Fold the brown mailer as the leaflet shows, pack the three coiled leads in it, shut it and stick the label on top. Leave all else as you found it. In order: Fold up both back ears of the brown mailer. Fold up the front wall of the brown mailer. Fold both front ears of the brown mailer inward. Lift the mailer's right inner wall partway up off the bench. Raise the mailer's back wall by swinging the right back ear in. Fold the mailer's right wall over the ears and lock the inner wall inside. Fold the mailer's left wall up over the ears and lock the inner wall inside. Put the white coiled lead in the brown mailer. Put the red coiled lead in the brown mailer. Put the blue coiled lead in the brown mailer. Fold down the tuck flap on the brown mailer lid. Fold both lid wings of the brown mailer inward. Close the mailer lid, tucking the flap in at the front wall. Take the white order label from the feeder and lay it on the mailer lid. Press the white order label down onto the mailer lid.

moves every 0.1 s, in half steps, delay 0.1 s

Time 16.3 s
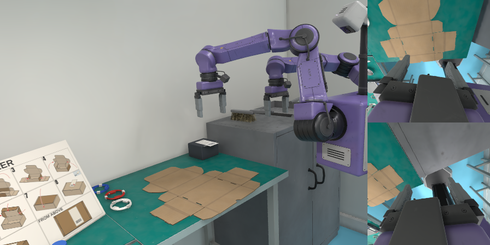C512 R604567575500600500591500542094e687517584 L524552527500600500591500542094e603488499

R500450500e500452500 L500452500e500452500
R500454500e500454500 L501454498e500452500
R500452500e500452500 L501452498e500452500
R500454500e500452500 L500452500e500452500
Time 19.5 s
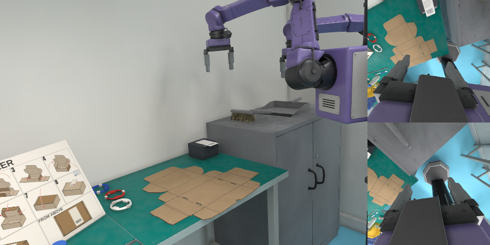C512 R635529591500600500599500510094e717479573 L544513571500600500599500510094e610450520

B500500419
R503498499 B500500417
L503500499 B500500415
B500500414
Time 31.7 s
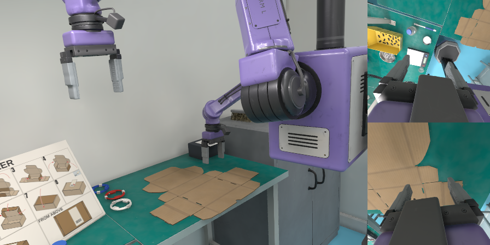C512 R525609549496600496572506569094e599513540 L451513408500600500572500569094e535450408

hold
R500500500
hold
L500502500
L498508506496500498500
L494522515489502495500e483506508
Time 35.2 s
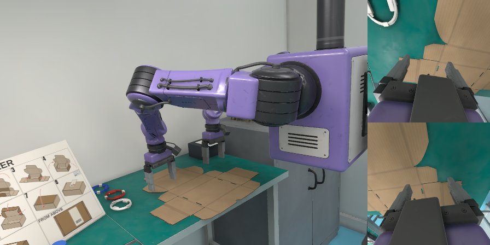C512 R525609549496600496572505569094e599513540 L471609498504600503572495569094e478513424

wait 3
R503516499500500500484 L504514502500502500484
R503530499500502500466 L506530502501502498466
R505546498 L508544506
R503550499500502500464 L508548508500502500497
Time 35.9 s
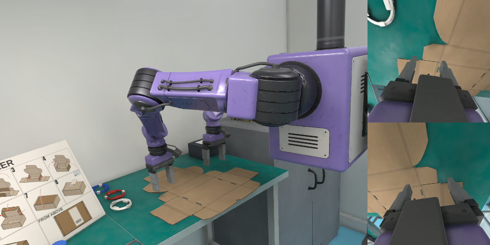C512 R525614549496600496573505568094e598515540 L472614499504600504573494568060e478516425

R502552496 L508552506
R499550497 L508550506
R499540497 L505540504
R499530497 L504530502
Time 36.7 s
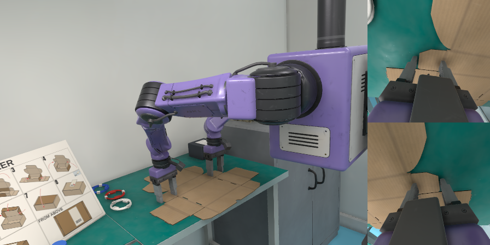C512 R525624548497600497573504568058e595521538 L474624500503600503573495568059e481524429

R488502488 L510500511
R491500492 L508498508
R489488491e499500502 L508486508
R489476491e505492504 L509474508503500497500
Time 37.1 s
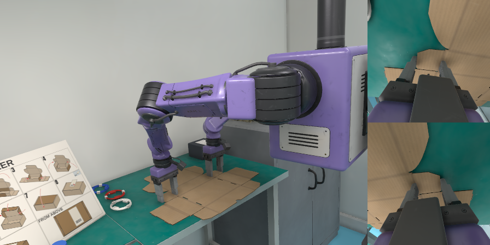C512 R525624548497600497573504568059e594521538 L475624501503600503573496568060e481523430

R490464489492500508500 L511462509508500492500
R488456486487500514500 L515456511514500487500
R484452482481500520500 L520452515519500480500
R477448477477500523490 L524448521521500476490
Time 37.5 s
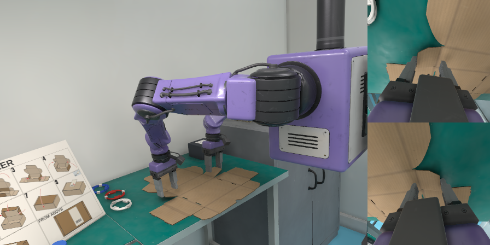C512 R523617547491599492573512568059e598518540 L476617502509599509573488568060e478519425

R471452472477500523500 L528452525521500476500
R468460469481500520482 L537462531518502477490
R463478464481500518500 L536478533517500481500
R461490464482500516491e509520504 L538490534515500480491
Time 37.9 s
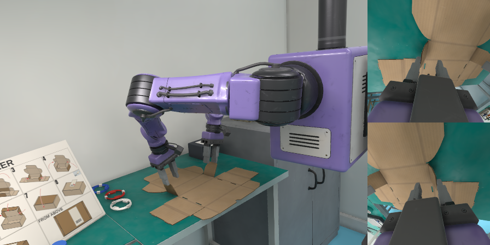C512 R518608542479596481570528565041e603517542 L481608507521596520570471565041e476518421

R462502462484500517500e501528503 L538500534514500482500
R463512464486500513492 L538510534513500484492
R466526468490500509500 L535522530
R471534472494500504492 L531532529504500495493
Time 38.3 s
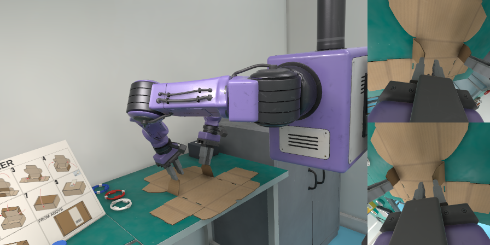C512 R512609536472592473568539563024e602521541 L487609513529592527567460562024e477522422

R477542477 L524542521
R485542485499500502497 L515542515501500498496
R491540490 L509538508
R493532495 L507534505e509528508
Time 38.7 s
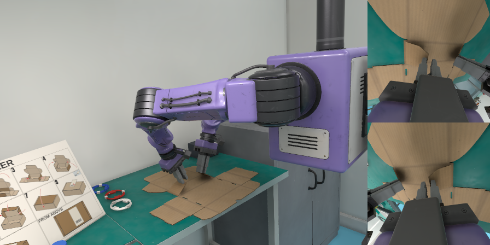C512 R508617532471591472567541562013e597526539 L491616516530591528567459562013e479527426

R497526497e494520493 L505526504e507524505
R498512499502500501511e501512498 L500514500500500500511
R508482508503500497500 L492482492498500504500
R516444513507500494503 L485448485495500507503
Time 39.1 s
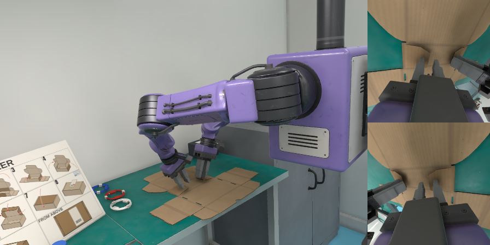C512 R508620532471591472567540562024e597529538 L491620516531591528567459562024e480530427

R526416511515492491500 L482424481493502510500
R532410496522480490503 L488424482492510514510
R535436474530456496500e517434505 L497442492495534522500
R538468453535434500500e514452502 L503468503500560526509
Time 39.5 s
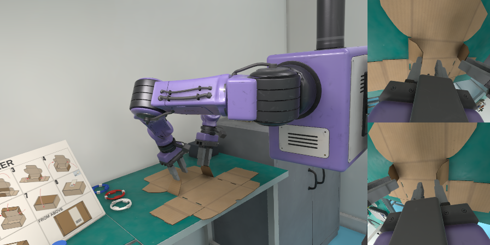C512 R512606533477595480564530571030e599517540 L488607513524594523572466561037e478520425

R537492440537418501500e505468498 L507490514503580528500
R533496438535414500505e496470494 L509500519505586528510
R531498437534412497500e489474491 L511506520504588526500
R532498435532414496504e483476488 L515510520503586523511
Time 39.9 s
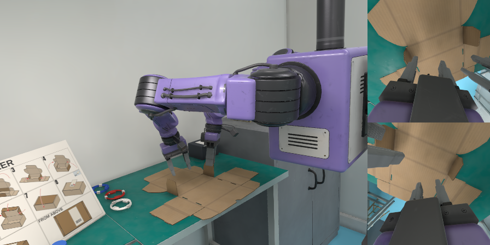C512 R520603521484598494513508599035e600508540 L490605516516598514598483510056e482519430

R536502433530414491500e480480487 L522516525501584522500
R540506432529414489507e476486485 L529524528500584524516
R548520425523418486500 L547540538499580523500
R556538420517428486508 L560552543496574524511
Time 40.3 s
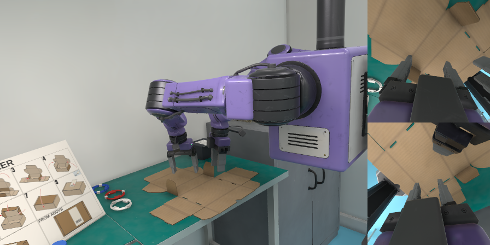C512 R526604510489599504465492593046e597506538 L494608520509599509593495464083e486522436

R560558421508452486500e469520487 L564560543495566522500
R561572430500474489504 L558558538496556520500
R552570444494492493500 L537554525497536512500
R540556458493498495500 L517548512
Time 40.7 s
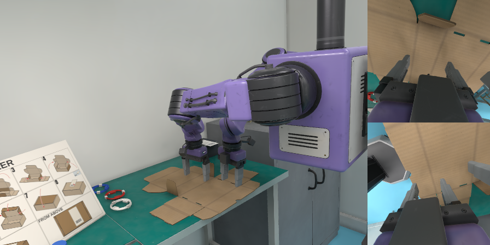C512 R538617495496600506438492578058e591510535 L506620528498600504569504428094e502532449

R522532475 L503532503501504503500
hold
hold
L500504500
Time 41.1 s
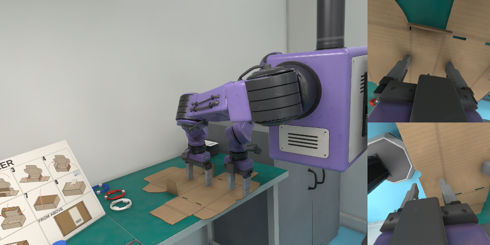C512 R540621492497600505439494579058e589513534 L506623528497600504568505427094e504534450

hold
hold
R500500500
R499510502 L500508500
R498526504498500499500 L500518500e503516497
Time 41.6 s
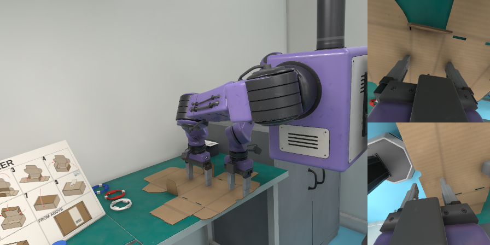C512 R540621492497600505439494579058e589513534 L506623528497600504568505427094e504534450

R496530505 L500522500
R493520506
R492508508 L501522498
R489504510 L503520497
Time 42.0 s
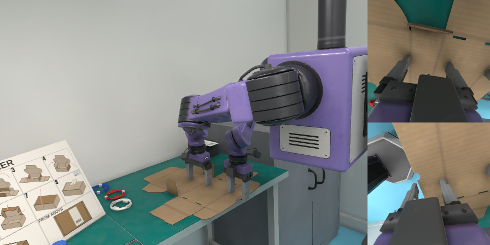C512 R540624492497600504439495579057e588516534 L506624528498600503568504426093e505536450

R487502514 L504520495
R488502512
R491498511499500502500e508506506
R491490511495500507500
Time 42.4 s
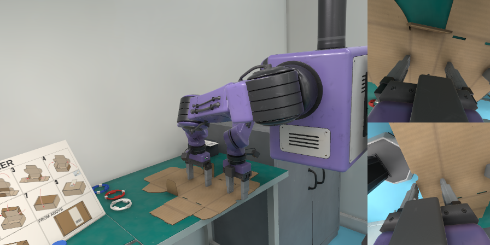C512 R539624493497600503438496579059e589516534 L506624528497600504568505427092e505536449

R491482511493500517500
R491474511493500532500
R487470514497498542500
R487466516502496546500e569502532
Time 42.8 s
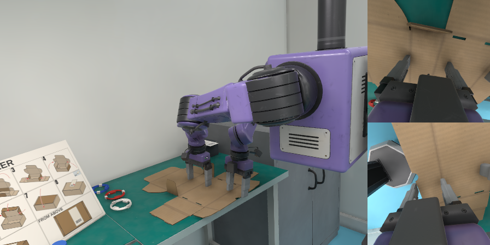C512 R539621494482598498438490578058e597515539 L506624528497600504568505427092e504536449

R481462518510494543500e562510527
R483460514514490539500e552510520
R477458518523488534494
R473460521528486525500
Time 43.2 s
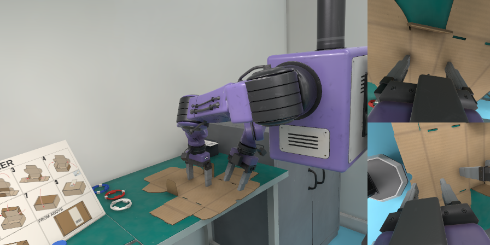C512 R535613497458590504439468573052e607516543 L506624528498600503568504427092e504536449

R469466526534492517490
R467472531540504508500
R465484535539512501491
R464496537535516495500
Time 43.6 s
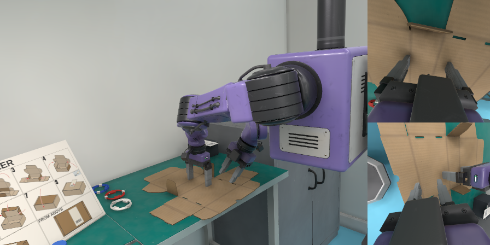C512 R530608502451584525442448562033e601514541 L506624528498600503568504427092e504536449

R466512538526516490491
R468526534521516487500e446516473
R472536529514512488493
R480540522
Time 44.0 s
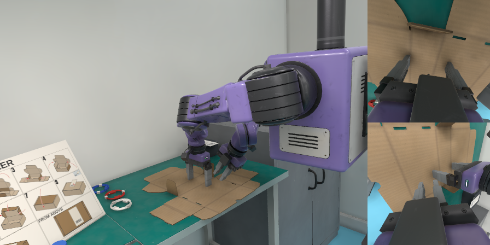C512 R524612509460582541444443560017e591517536 L506624528498600503568504427092e504536449

R487532514
hold
R503492497497498501512
R515466485496496505500
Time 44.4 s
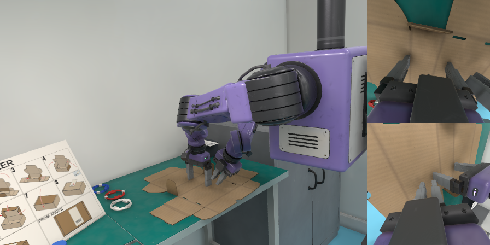C512 R522615510461582542444443560029e590519535 L506624528498600503568504427092e504536449

R524442475492494508509 L503516497
R529430469487490510500e552460527 L500510500
R533438475477504508503 L500490500
R540458487463536499500 L498462499502498501500
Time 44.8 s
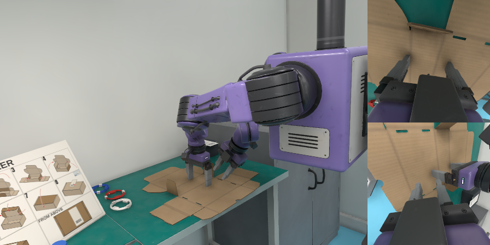C512 R527604505456583534445445563041e598512539 L506623528497600503568504427094e504535449

R545478497452566490503 L491434485502482501488
R546488500450580485500 L477420462501452498500e433432463
R542492503455586487500 L466426433500422496487
R543496507460590492500e530496511 L459436417499402493500
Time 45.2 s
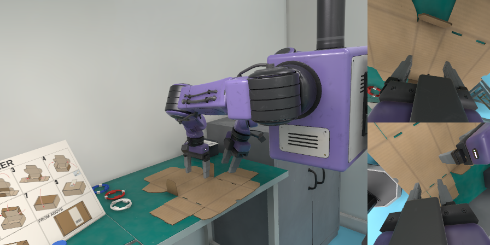C512 R536601505474594523479471593044e605509542 L503611522497600504584504446069e494524444

R538500514466594498504e530498511 L463450410497392492493
R536506518471594503500e532502512 L474464408496388494500
R533508521476594505500e532502512 L487478409498388495500
R532508522478594506500e533504510 L496488409499388497500e473438447
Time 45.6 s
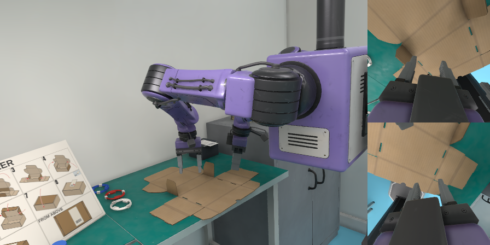C512 R542601508485598516536490593048e610509544 L498603506499600502599501511062e484509432

R532510522479596504503e534504508 L502498409499386497497e480442450
R532510522481596505500e534502508 L507504409499386497500e490442457
R530508522481596503500e532500507 L510506411501386498500e497440462
R532510522484596502500e530500506 L512506412501388498500e503438467
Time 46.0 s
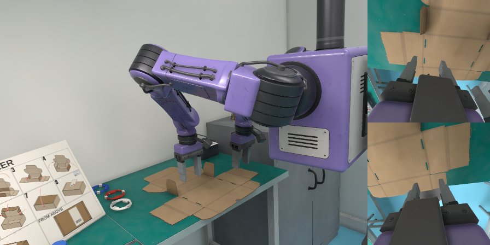C512 R548603512490599511584502555051e617509545 L498603490499600502567499574059e481498424

R532510522485596500503e529500504 L512506412503388499500e510440472
R532510522487598501500e529498504 L509506413501388498500e517440477
R530508522487598499500e529498504 L509506414501392498497e522442484
R530508522488596497500e527498503 L508506421501398498500e526444490
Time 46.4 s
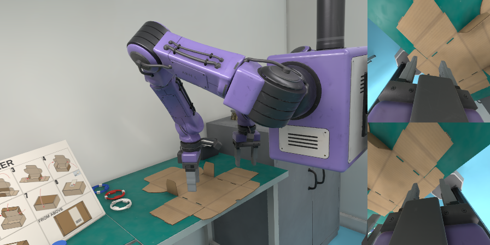C512 R554605516495600506600505495054e622509546 L500605474498600503503497600057e484487419

R525506517490578498500 L509504439503422499500e524458495
R516504509494544498500 L504504465501456498500
R506502502498516499503 L503500488500484500500
hold
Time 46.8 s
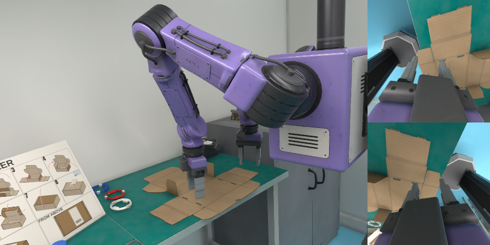C512 R557605518498600502592503461057e625509546 L501605466498600503468496595056e487482418

hold
hold
R500500500 L500500500
hold
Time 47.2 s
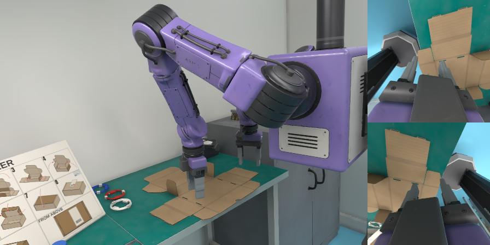C512 R557605518498600502592503461057e625509546 L501605466498600503468497595056e487481418

hold
R493498486504458502500 L497500527498534499500
R486498472510416502500e480506500 L497498553497570501503
R479496463514386502500e472506499 L494496576497598501500e472554510
R477496462515382500500e468506497 L491494581497606501500e475560513
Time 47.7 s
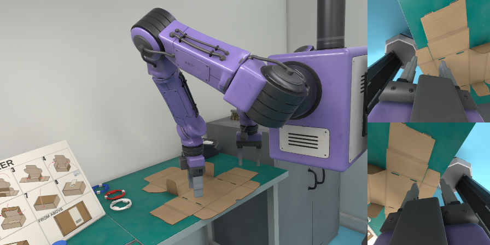C512 R556605515496600505600504492057e622509546 L501605471498600502494498600059e484487420

R479496463516382498500e467502495 L492494584497610501500e479564517
R480496461516382498500e466500494 L492492584497612501500e488558523
R482496462519382495500e464500493 L495494583498612499500e494560530
R480496461522382494500e460500492 L495494583498612499503e498562534
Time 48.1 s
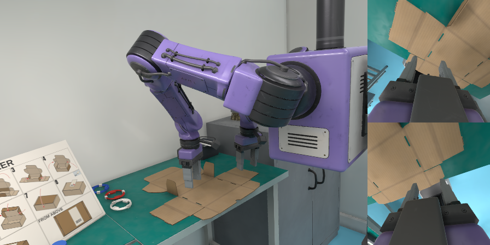C512 R552604508491599511577500563057e616509545 L499604487499600501560500580059e481498424

R480498461525384493500e455500489 L494498585500612500500e506560537
R479502458527386492500e449500487 L496502585500612500507e514560543
R480510455532386492500e437502479 L504510587502610501500e524562552
R480518450538388492500e425504472 L511518590501610503514e533566555
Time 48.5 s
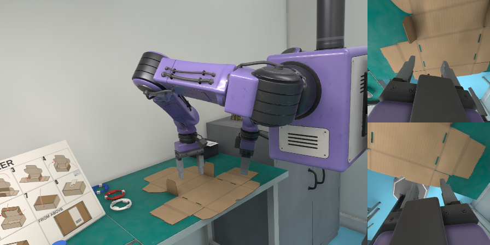C512 R548604501485597518514484598057e606510542 L498603503500600500598500521069e483510432

R481530444548394495500e403512458 L521530594502610505500e547572564
R481540442553402499500e391522444 L527540594504608506510e557576566
R480546455546426500500e406532444 L532548588504598506500e568574560
R482550477530452500500e436536457 L528552575506582507500
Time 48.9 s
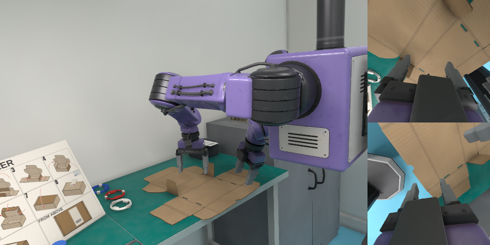C512 R544610491471590532452457576057e588513533 L502609519499600501589502454093e494524443

R481550498515478500500 L521554553504556506500
R483550514506492501500 L511556529503532503500
R483548519 L505554513
R484544517 L500548504
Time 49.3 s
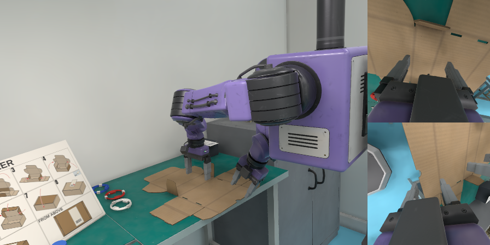C512 R541618490466586537441450563057e583518530 L506618528497600503569504428093e502532448

R488528512 L499530502
hold
hold
hold
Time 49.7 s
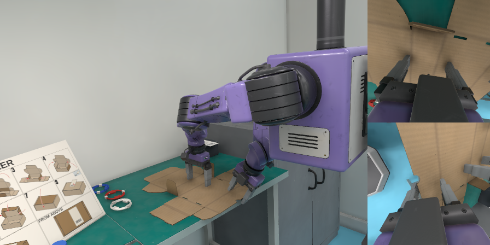C512 R539624493466586537441450563057e583521530 L506624528497600503568504427092e505536450

hold
R497500503 L502514501503500503500
R495498507498498499500 L501522503505500504500
R495490507 L501524503
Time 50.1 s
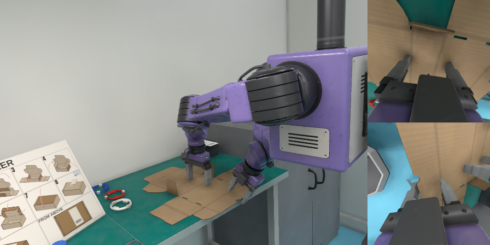C512 R538624493466587537441450563057e583521530 L506624528497600504568505427092e505536450

R495484507
R496474505e508484506
R496468505e508478506 L501524503
R492460508e512476507
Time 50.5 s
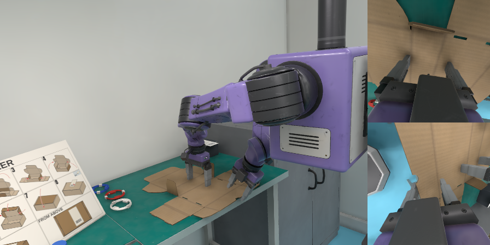C512 R538620493466587536440451563057e585518531 L506624528498600503568504427092e505536450

R488456512
R481454520
R476456525500500500493
R472462529
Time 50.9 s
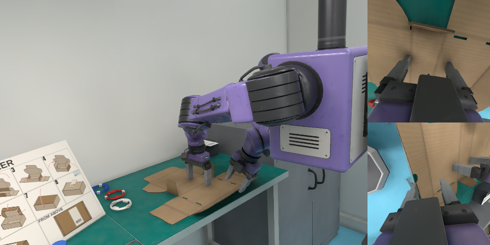C512 R536612495466587536440451563052e587512533 L506624528498600503568504427092e506536450

R469470532503500503491
R467478536507500505500
R464486539509500508490e507496505
R460498542509500508500
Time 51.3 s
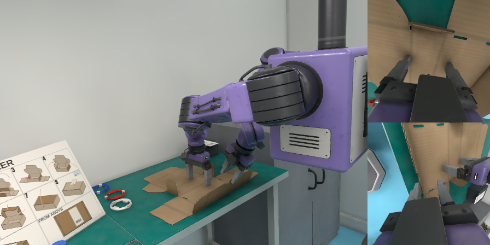C512 R531607501464585539441448562034e589508533 L506624528498600503568504427092e506536450

R459510544508500508490
R460524542506500507500
R464536539503500503493
R471542531
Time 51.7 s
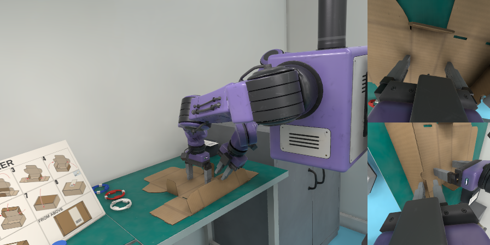C512 R526610507461582542444443560017e589510533 L506624528498600503568504427092e506536450

R481542524
R490530513
R498518506500500500513
R507496494e507498505 L501524503503500503503
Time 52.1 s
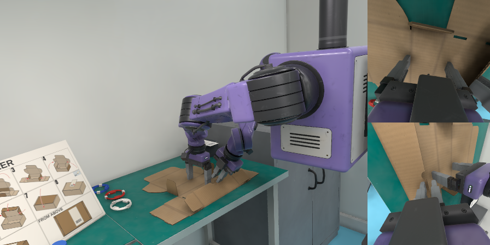C512 R522614510460581542444442559017e587514533 L506624528497600504568505427092e506536450

R519470482499500497520
R526444474496502498500 L501516503
R532430472492506499504 L502504501
R538444482472530499500e543464521 L501474498505498504500
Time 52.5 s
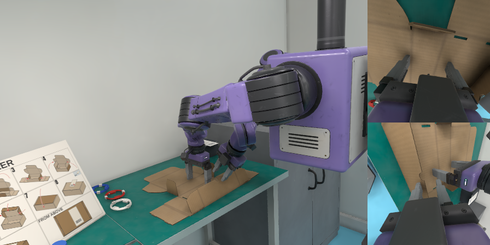C512 R527605506462583541444444561042e590508534 L506624528497600503568504427093e505536450

R547466492452558499503 L497442492504488502484e455452478
R554484501441582501500 L482418466503456499500e430430461
R553490503443592501500 L468416434502420496483
R549496508451598503500 L459430408499392493500
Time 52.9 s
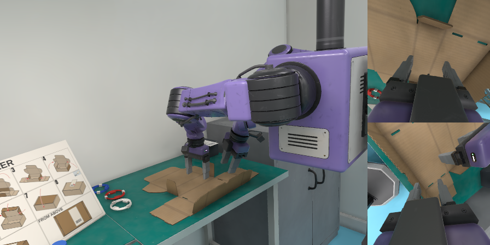C512 R536601505476594526480469593045e602506540 L503612523497600504583505445065e494525444

R542500514459602504504e547500518 L462446396499380491494e430412426
R538506518467604505500e543504516 L473466395499374493500e445422431
R536508522471604507500e541506516 L486480396498372495500e459428432
R535510524475606507500e538504512 L500492400500372496500e473430442
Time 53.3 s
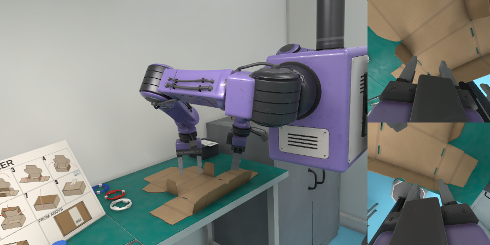C512 R543601508486598515543492590049e610506543 L498604504499600503598501519059e483509431

R536510527478606506504e537502510 L507502398502374496500e484434452
R535512526481608505500e534500508 L510506400502374496500e494432458
R535512526481608503500e534500506 L511508398502374496497e502434464
R534510523482608501500e533500505 L510508400502372496500e509434469
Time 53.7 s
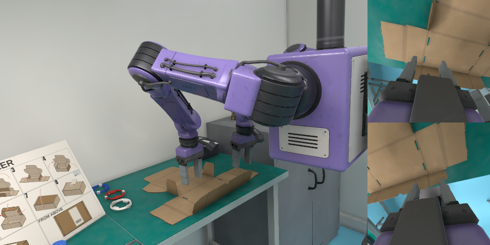C512 R550603513491599510591504542053e617506544 L499605486498600503555498584056e481497422

R535510526483606499503e533500505 L512508401503374497500e516434474
R533508525486608498500e529498504 L513506405503380497500e521438481
R532510522488602497500e525496502 L510506415503394499500e526444490
R522506514493570497500e519498502 L507504444501430498500
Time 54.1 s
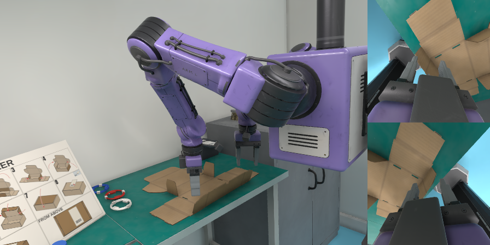C512 R556605518497600504597504474056e622506545 L501606469497600504482495598056e484485418

R510504507496532498500e506498501 L503502473501466498500
Re502500501
hold
R500500500
